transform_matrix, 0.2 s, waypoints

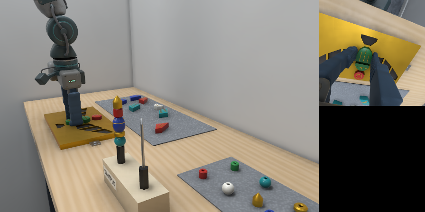R 446 -35 23, 4 7 -100, 29 95 8, 39. Base. Camera 84 -739 269, 69 67 -28, 69 -73 -2
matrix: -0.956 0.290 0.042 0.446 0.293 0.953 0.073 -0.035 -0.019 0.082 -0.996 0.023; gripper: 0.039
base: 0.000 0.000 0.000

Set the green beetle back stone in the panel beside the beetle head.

matrix: -0.956 0.291 0.041 0.446 0.293 0.953 0.074 -0.035 -0.018 0.082 -0.996 0.022; gripper: 0.054
